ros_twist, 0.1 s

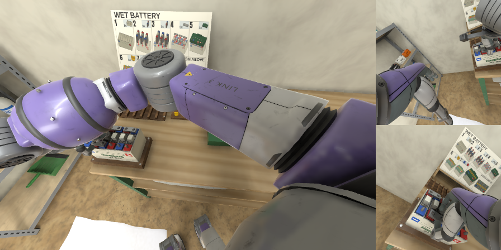R 449 137 981, 0 0 -100, 79 -61 0, 15, tips 17 25 106, 17 68 107, 7 43 73, -10 40 65. L 331 398 1095, 0 0 -100, -100 0 0, 96, tips 15 12 123, 21 -106 124, 4 -106 125, -13 -107 122. Base. Head -27 53. Camera 121 -34 1370, 53 -28 -80, -46 -89 0

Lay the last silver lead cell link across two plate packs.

right_twist: {linear: {x: -0.002, y: -0.041, z: 0.064}, angular: {x: 0.00, y: 0.00, z: -0.04}}
right_gripper: {position: 0.016}
right_thumb: {thumb_x: 0.000, thumb_y: 0.000, thumb_z: 0.000}
right_index: {index_x: 0.000, index_y: 0.000, index_z: 0.000}
right_middle: {middle_x: 0.000, middle_y: 0.003, middle_z: 0.012}
right_ring: {ring_x: 0.000, ring_y: 0.000, ring_z: 0.000}
left_twist: {linear: {x: 0.000, y: 0.000, z: 0.000}, angular: {x: 0.00, y: 0.00, z: 0.00}}
left_gripper: {position: 0.096}
left_thumb: {thumb_x: 0.000, thumb_y: 0.000, thumb_z: 0.000}
left_index: {index_x: 0.000, index_y: 0.000, index_z: 0.000}
left_middle: {middle_x: 0.000, middle_y: 0.000, middle_z: 0.000}
left_ring: {ring_x: 0.000, ring_y: 0.000, ring_z: 0.000}
cmd_vel: {linear: {x: 0.000, y: 0.000}, angular: {z: 0.00}}
head: {pan: 0.00, tilt: 0.00}
